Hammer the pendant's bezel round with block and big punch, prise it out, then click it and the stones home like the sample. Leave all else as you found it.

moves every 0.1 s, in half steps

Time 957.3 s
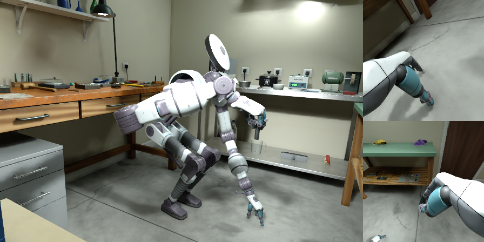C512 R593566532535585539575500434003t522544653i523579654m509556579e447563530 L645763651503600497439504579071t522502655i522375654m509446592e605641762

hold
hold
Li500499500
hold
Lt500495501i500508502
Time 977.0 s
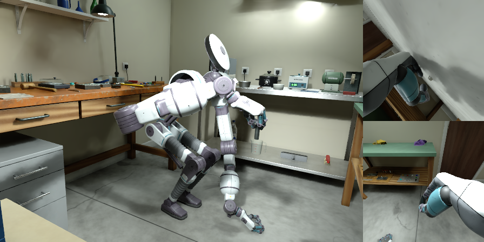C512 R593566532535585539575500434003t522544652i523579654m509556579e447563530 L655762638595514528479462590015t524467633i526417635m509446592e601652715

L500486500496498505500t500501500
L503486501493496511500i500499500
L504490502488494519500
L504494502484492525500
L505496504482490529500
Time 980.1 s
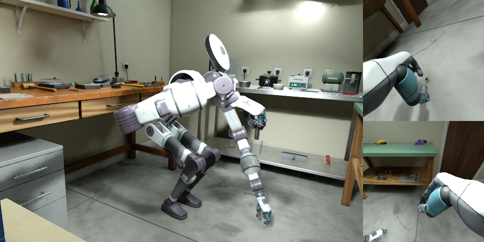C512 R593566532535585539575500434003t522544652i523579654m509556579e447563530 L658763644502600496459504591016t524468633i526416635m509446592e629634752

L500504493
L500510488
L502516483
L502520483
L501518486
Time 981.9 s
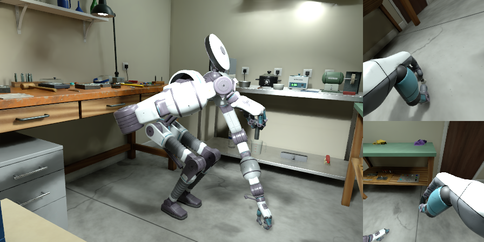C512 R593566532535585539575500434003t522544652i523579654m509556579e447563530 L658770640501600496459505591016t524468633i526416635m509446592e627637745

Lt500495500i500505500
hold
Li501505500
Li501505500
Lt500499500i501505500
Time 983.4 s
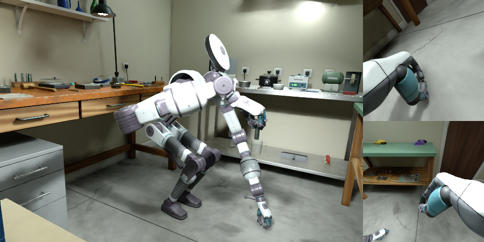C512 R593565532535585539575500434003t522544652i523579654m509556579e447563530 L658770640501600496459505591004t524461633i527428636m509446587e627637745

Lm500500496
hold
Lm500499497
hold
hold
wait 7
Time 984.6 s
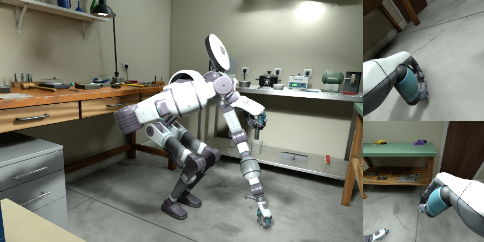C512 R593565532535585539575500434003t522544652i523579654m509556579e447563530 L658770640501600496459505591004t524461633i527427636m509445581e627637745

L500498500
L500494500
L500490500502500496500
L497486499505500493500
L496486498509502483500
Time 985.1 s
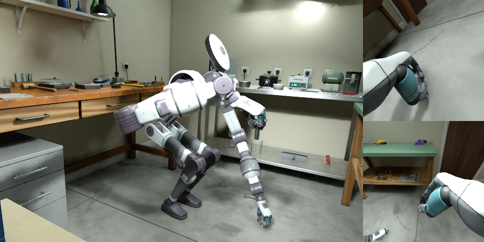C512 R593566532535585539575500434003t522544652i523579654m509556579e447563530 L658768640504600497459504591004t524461634i527428636m509445581e626637746

L496486498516504475500
L495488496520504470500
L496490498521504467500
L494490497521504467500
L496492498521504467500e461520483
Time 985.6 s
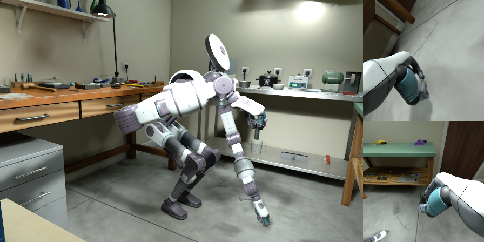C512 R593566532535585539575500434003t522544652i523579654m509556579e447563530 L658765640530595513463498593004t524461634i527428636m509445581e615643746

L495496496520506466500e465520479
L494500497520506466500
L492504498520508466500
L494504497520508466500
L494506497518508467500
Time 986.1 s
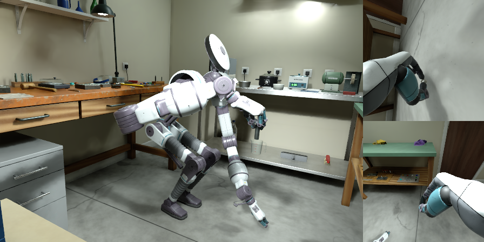C512 R593565532535585539575500434003t522544652i523579654m509556579e447563530 L658764640558577526467492594004t524461634i527428636m509445581e605648740

L494506497518510467500
L495508499520510466500e483512462
L496508498518508467500e486510455
L497508499518508467500
L497506499517508469500
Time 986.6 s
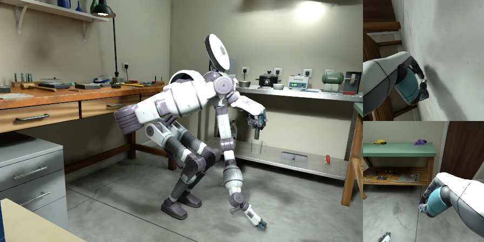C512 R593565532535585539575500434003t522544652i523579654m509556579e447562530 L658765640580551531472485595004t524461634i527428636m509445581e600651729

L495506499514506476500
L497504499509504483500
hold
hold
L502500499500500500500
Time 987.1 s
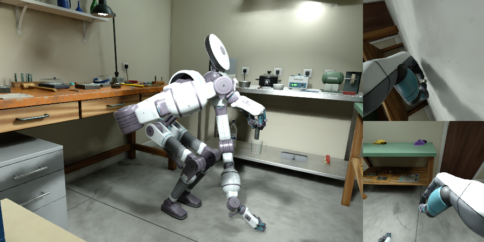C512 R593565532535585539575500434003t522544652i523579654m509556579e447563530 L658765640587537532473482595004t524461634i527428636m509445581e598652723

hold
L500500500
hold
L500502500
L500504500
L500504500
L500504500
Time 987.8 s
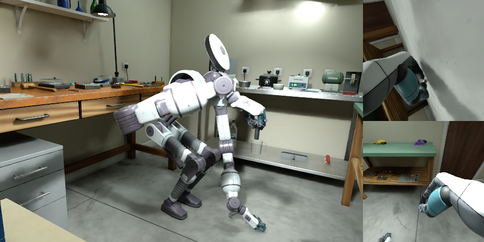C512 R593566532535585539575500434003t522544652i523579654m509556579e447563530 L658766640587537532473482595004t524461634i527428636m509445581e598652722

L500504500
L500506500
L500506500
L500504500
L501504502
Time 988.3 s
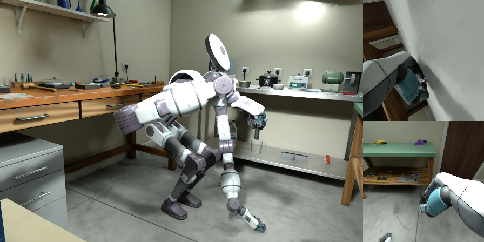C512 R593565532535585539575500434003t522544652i523579654m509556579e447563530 L658767640587537532473482595004t524461634i527428636m509445581e597652721

L500500500
hold
hold
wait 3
L497500499t501496498i500503499m500499500
L492500498t501497499i500502500
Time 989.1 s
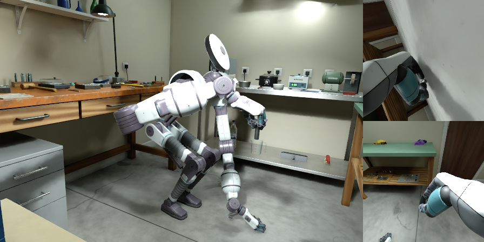C512 R593566532535585539575500434003t522544652i523579654m509556579e447563530 L658767640587537532473482595004t524461634i527427636m509445581e597652721

L489500497t500499500i500501500m500500501
L491500496t499501500i500500499m500501500
L491500496i500499499
L491500496t500502500
L489500497t500502500i500498500
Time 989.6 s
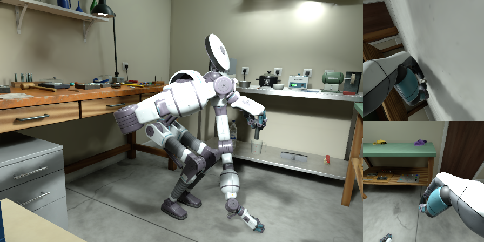C512 R593566532535585539575500434003t522544652i523579654m509556579e447563530 L655767639587537532473482595005t524462634i527427635m509446581e596653720

L489500497t500504500i500496500
L491500496t500506500i499490500m500500504
L491500496i498488500m500500507
L491500496t500502500i498489500m500500508
L489500497m500500507
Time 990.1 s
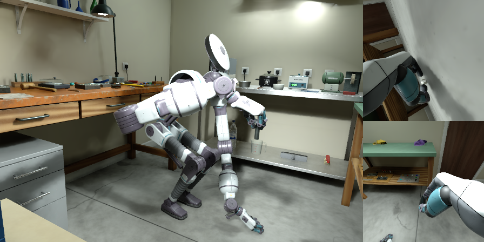C512 R593566532535585539575500434003t522544652i523579654m509556579e447563530 L652767638587537532473482595018t524468634i525414635m509446588e595653720

L489500497
L491500496
L491500496i500501500m500500501
L491500496i500502500
L492498498i500504500m500500501
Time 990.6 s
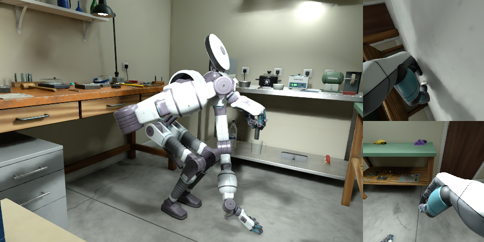C512 R593566532535585539575500434003t522544652i523579654m509556579e447563530 L650767637587537532473482595018t524468634i525412635m509446592e593653719

L493496500
L496498500i500503500
hold
Li500501500
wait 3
L500494500498500504500
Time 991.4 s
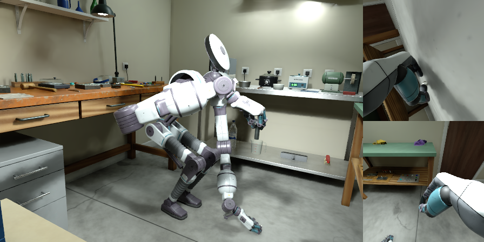C512 R593566532535585539575500434003t522544652i523579654m509556579e447563530 L649766637587537532473482595016t524468634i525416635m509446593e593653720

L500486500494500510500
L500476500490498519500
L500470500488498528500t500499500i500502500
L506476503486498531500t500495500i500505500
L513486506486498531500
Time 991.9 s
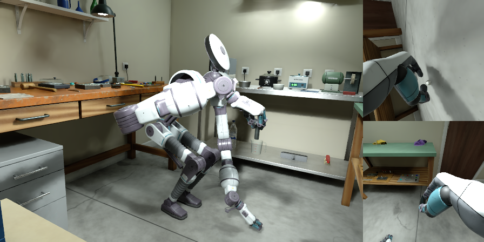C512 R593565532535585539575500434003t522544652i523579654m509556579e447563530 L648761637577557529475486596014t524466634i526419635m509446593e596651733

L517492506484498532500i500505500
L517496506484498532500i500504500e540482542
L520498507484498532500t500498499
L520498507485498534500t500498500i500502500
L521498509483498535500t500497500
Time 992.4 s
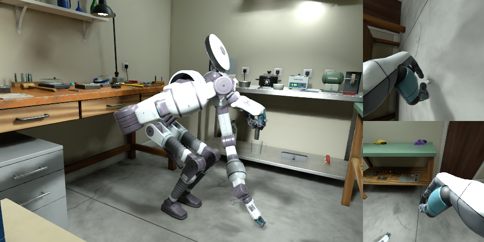C512 R593566532535585539575500434003t522544652i523579654m509556579e447563530 L652761638556580520476492597006t524461633i526424635m509446593e606647744

L521500509483498535500t500500499i500502499
L522500510485498534500t501498498i501503498m500500497
L523500508485498534500t500501500i500499500m500499500
L521502509483498535500t500498500i500501500m500500499
L521502509483498535500t500499501i500498501m500500502
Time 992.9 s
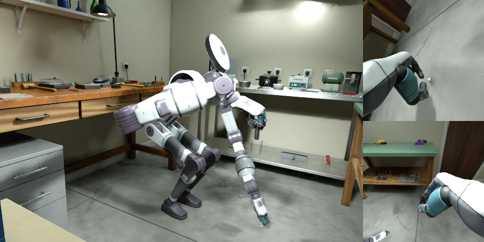C512 R593566532535585539575500434003t522544652i523579654m509556579e447563530 L656761639528596507476500597004t524460633i527425635m509445592e621639750

L522502510485498534500
L522502510487498533500
L517502509490498527500
L514502508492498518500
hold
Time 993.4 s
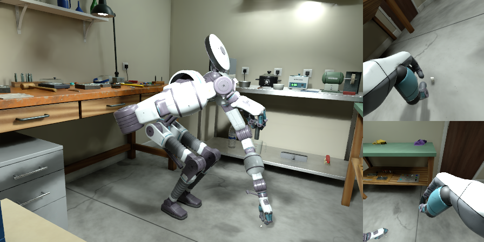C512 R593566532535585539575500434003t522544652i523579654m509556579e447563530 L660762641503600496473505596003t524459633i527424635m509446593e637630748

L504502502
hold
hold
hold
hold
hold
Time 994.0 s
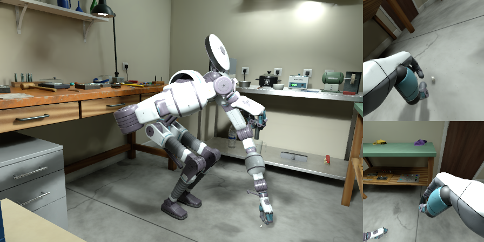C512 R593566532535585539575500434003t522544652i523579654m509556579e447563530 L660762641502600495473505596003t524459633i527424635m509446593e638629748

L500504496501506502500t500496500i500503500
L499506491501514502500t500495500i500505500
L499510487501518502500
L498514488501518502500t500496500i501505500
L498514492500512500500i501505500
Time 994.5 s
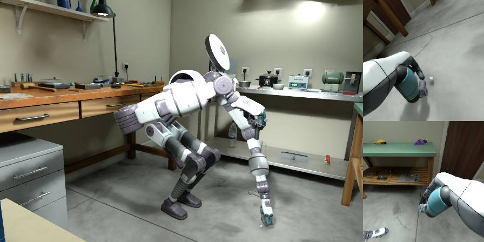C512 R593566532535585539575500434003t522544652i523579654m509556579e447563530 L660765638501600496486504599000t524453633i528431635m509446593e647626739

L495512496t500497500i501505500
L489508497t500496500i500503500
L490504499t500500499i499500500
L490502499t500498499i500503499m500500498
L490500499m500501496
